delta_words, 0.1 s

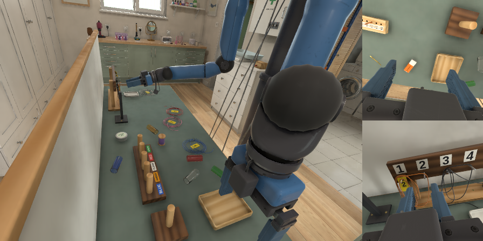R -251 346 934, -91 26 -31, -33 0 95, 32. L 143 289 186, 0 100 0, -36 0 93, 94. Base. Camera 477, 6 51 86, 99 -11 0

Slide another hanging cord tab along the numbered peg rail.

R right 11 down 1 near 31 tipaway 0 L right 0 B500500500
